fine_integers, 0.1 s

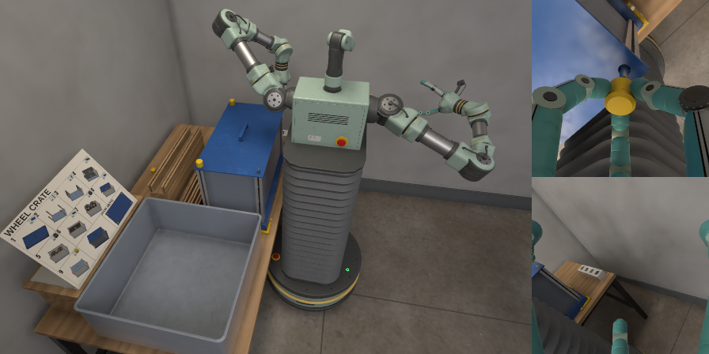R 333 -412 1102, 70 70 -13, 27 -43 -86, 142, tips 0 -82 146, 71 41 146, -71 41 146. L 300 255 1037, -7 4 -100, 96 -28 -8, 20, tips 0 19 145, 16 -9 144, -16 -9 144. Base. Camera -1164 -36 1892, 71 18 -68, 23 -97 -3
33279,-41224,110212,-17863,2330,-9578,14210,0,-8182,14632,7135,4136,14645,-7111,4072,14620,30030,25497,103706,-24606,-18345,579,2039,0,1860,14482,1564,-885,14440,-1555,-910,14415,0,0,0

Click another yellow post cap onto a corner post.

33326,-41212,110201,-17874,2314,-9592,14210,0,-8251,14686,7129,4131,14651,-7106,4067,14626,30067,25422,102011,-24628,-18338,569,540,0,-546,13084,-1257,788,12340,1365,765,12313,11,-1,1
